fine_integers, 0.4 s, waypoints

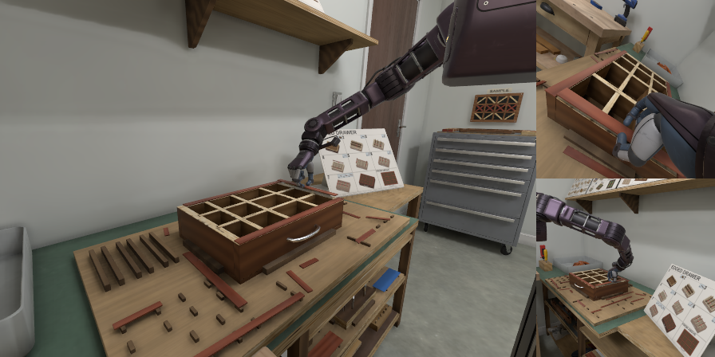R 440 -195 108, -16 3 -99, 20 98 0, 7, tips 15 24 91, 15 50 92, 6 38 53, -9 35 48, -18 35 43. Base. Camera 106 458 322, 57 -78 -25, -81 -59 0
43999,-19465,10815,-2982,-29621,-236,705,1459,2427,9085,1527,5027,9223,554,3757,5278,-869,3508,4755,-1805,3489,4324,0,0,0

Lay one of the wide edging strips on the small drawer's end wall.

44031,-19499,9992,-2972,-29623,-230,0,1454,2739,8877,1581,4502,8939,555,3759,5270,-885,3523,4727,-1772,3494,4331,0,3,1
